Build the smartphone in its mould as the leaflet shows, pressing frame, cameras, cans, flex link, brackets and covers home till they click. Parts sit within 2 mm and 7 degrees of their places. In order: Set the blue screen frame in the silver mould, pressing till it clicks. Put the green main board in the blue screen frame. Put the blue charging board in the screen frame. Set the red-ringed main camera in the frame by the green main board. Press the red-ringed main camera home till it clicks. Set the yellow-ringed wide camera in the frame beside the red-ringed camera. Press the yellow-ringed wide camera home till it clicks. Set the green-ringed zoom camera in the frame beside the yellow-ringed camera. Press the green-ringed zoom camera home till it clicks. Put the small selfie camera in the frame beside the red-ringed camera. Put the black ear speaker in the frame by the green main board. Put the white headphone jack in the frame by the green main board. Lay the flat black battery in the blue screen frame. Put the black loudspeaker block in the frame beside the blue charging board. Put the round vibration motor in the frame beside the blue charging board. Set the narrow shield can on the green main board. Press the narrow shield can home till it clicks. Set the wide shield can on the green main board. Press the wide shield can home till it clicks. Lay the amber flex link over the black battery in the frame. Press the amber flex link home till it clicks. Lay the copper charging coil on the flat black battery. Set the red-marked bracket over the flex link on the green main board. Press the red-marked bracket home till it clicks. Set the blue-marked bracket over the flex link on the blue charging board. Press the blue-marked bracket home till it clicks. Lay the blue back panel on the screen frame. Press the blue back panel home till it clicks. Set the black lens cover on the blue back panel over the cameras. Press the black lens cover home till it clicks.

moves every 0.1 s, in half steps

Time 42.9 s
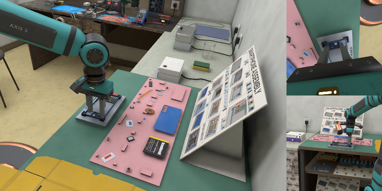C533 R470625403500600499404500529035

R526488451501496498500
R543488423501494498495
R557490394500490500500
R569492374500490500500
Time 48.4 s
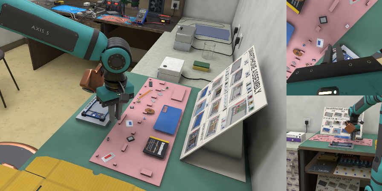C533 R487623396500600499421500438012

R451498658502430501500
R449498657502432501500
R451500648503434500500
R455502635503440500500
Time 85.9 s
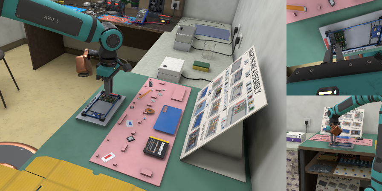C533 R477625435500600500467500406011

R538488475500550500519
R554490465500570500500
R566494460500586500500
R573496455500594500500
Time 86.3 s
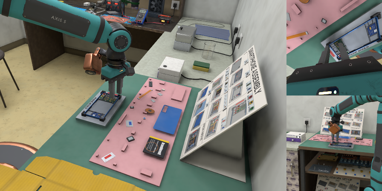C533 R484624431500600500440500420030

R575496453500598500500
R572496454500594500500
R566496457498588499500
R554496465498570499500
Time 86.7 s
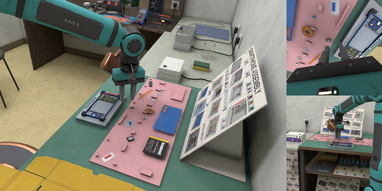C533 R497623423499600500406499465030

R539498476498552499500
R522498484
hold
hold
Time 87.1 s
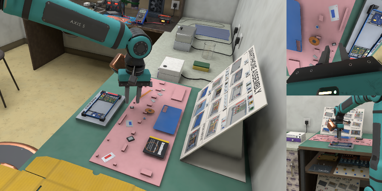C533 R501623421499600500402499482030

R498496499501502498500
hold
hold
R498498499500500500500
hold
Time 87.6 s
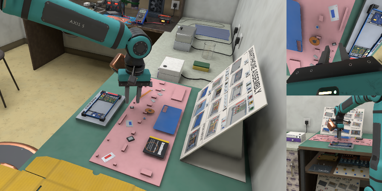C533 R501623421500600500402500483030

hold
R498506499500500500490
R498516499
R498530499
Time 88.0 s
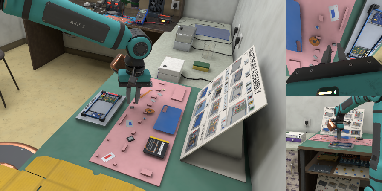C533 R501624421500600500402500483020

R498536499
R498532499
R498524499
hold
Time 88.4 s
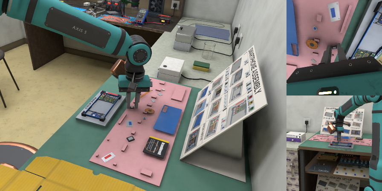C533 R502630421500600500402500483020

hold
hold
hold
R497498500500500500492
hold
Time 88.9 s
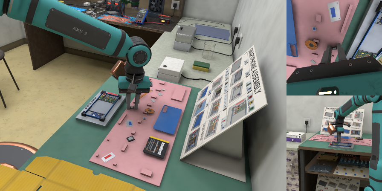C533 R502631421500600500402500483020

hold
hold
R498496499
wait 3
R498488499
R496480499500502500500
R485466505500508500500
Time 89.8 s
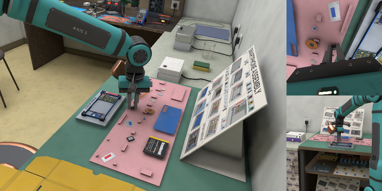C533 R502630421499600500401499483014

R470460514500516500500
R443462530500532500500
R420470544500548500500
R401484554500558500500
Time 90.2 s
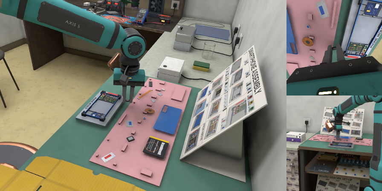C533 R497625423499600500400499493014

R398494554501560498500
R415502543501550498500
R441504531501536498500
R467504517500520500500
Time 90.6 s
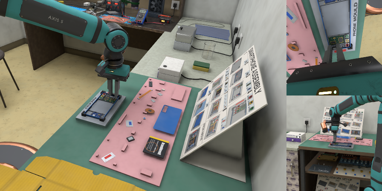C533 R481624432500600500403500525014

hold
R493500502
hold
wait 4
R497502500
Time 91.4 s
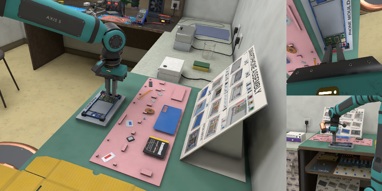C533 R480625433500600500404500529014

R497508500
R497512500
R498512499
hold
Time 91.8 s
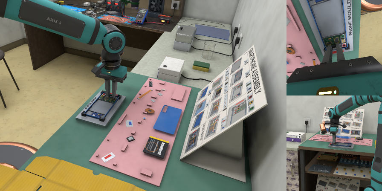C533 R479626433500600500404500529014

R498502499
hold
hold
R498498499500500500504
hold
